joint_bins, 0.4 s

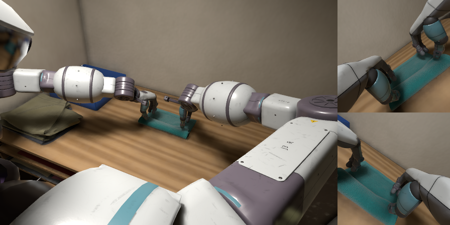R joints 112 36 -113 97 52 -52 78, 799 -86 64, 1 4 -100, 100 7 1, 32, tips 21 32 153, 30 84 155, 6 85 154. L joints 91 44 -87 105 35 -58 66, 780 97 66, 15 -5 -99, -98 16 -15, 32, tips 21 -32 153, 30 -84 155, 5 -85 155. Torso joints 517. Base. Camera 18 -248 683, 77 24 -58, 36 -93 9

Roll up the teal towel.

121 140 129 159 75 116 165 69 128 128 128 128 128 128 128 128 128 118 136 126 145 96 129 149 69 128 128 128 128 128 128 128 128 128 129 128 128 128
